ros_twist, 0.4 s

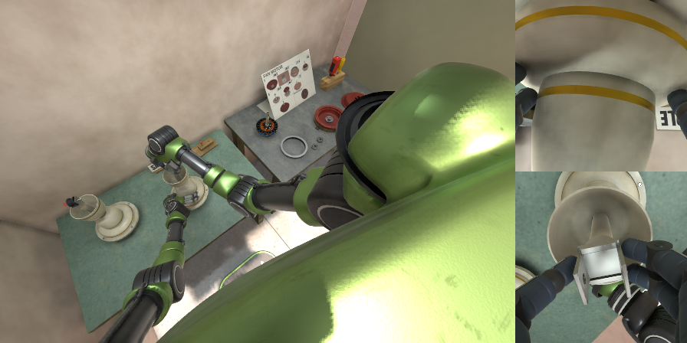R 656 0 319, 0 0 -100, -78 -63 0, 32, tips 0 -24 145, 12 24 146, -12 27 146. L 634 24 91, 46 -45 -76, 65 76 -6, 110, tips 0 64 146, 12 -66 146, -12 -60 148. Base. Camera 85 -39 1064, 38 -30 -87, -61 -79 0

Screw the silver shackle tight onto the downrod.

right_twist: {linear: {x: -0.001, y: -0.001, z: -0.001}, angular: {x: 0.00, y: 0.01, z: 1.96}}
right_gripper: {position: 0.048}
right_thumb: {thumb_x: 0.000, thumb_y: -0.020, thumb_z: 0.000}
right_index: {index_x: 0.000, index_y: 0.015, index_z: 0.000}
right_middle: {middle_x: 0.000, middle_y: 0.010, middle_z: 0.000}
left_twist: {linear: {x: 0.000, y: 0.000, z: 0.000}, angular: {x: 0.00, y: 0.00, z: 0.00}}
left_gripper: {position: 0.095}
left_thumb: {thumb_x: 0.000, thumb_y: 0.000, thumb_z: 0.000}
left_index: {index_x: 0.000, index_y: 0.000, index_z: 0.000}
left_middle: {middle_x: 0.000, middle_y: 0.000, middle_z: 0.000}
cmd_vel: {linear: {x: 0.000, y: 0.000}, angular: {z: 0.000}}
